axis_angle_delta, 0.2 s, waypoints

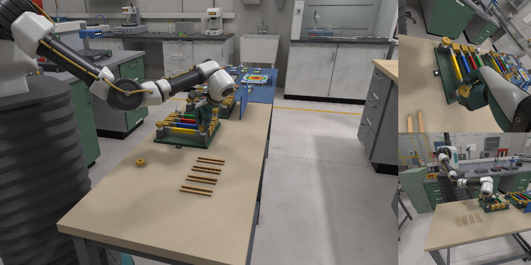R 513 -358 933, 0 0 -100, 27 96 0, 24, tips 15 29 124, 21 68 125, 4 67 125, -12 63 122, -28 66 109. Base. Camera -176 -1062 1381, 62 66 -43, 72 -69 -1

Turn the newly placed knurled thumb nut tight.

position: 0.1 0.1 0.0; rotation: 0.00 0.01 -1.00 11.9; gripper: 0.9; thumb: 0.2 2.1 -0.7; index: -0.1 -1.2 -0.3; middle: 0.0 -0.7 -0.2; ring: 0.0 0.0 0.0; little: 0.0 -0.2 0.0
base: 0.0 0.0 0.0
